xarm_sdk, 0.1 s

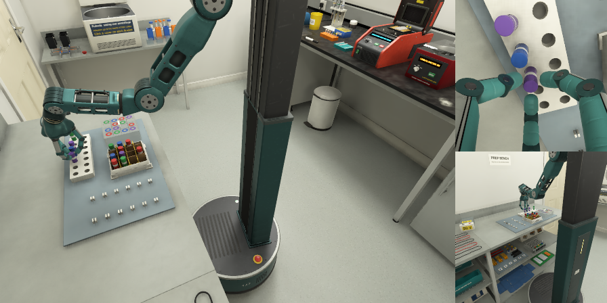R 608 -49 75, 0 0 -100, -77 64 0, 25, tips 0 -21 152, 18 11 152, -18 10 153. Base. Camera 238 793 705, -19 -73 -65, -97 25 0
arm.set_servo_cartesian([607.8, -48.9, 75.1, 180.0, 0.0, -129.7])
arm.set_gripper_position(144)
arm.move_thumb(0.0, -20.8, 152.0)
arm.move_index(18.2, 10.5, 152.2)
arm.move_middle(-17.9, 10.3, 152.6)
base.move(0.0, 0.0, 0.0)

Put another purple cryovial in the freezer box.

arm.set_servo_cartesian([607.9, -49.0, 72.1, 180.1, 0.0, -129.7])
arm.set_gripper_position(146)
arm.move_thumb(0.0, -20.4, 151.9)
arm.move_index(18.1, 9.7, 152.2)
arm.move_middle(-18.1, 10.2, 152.6)
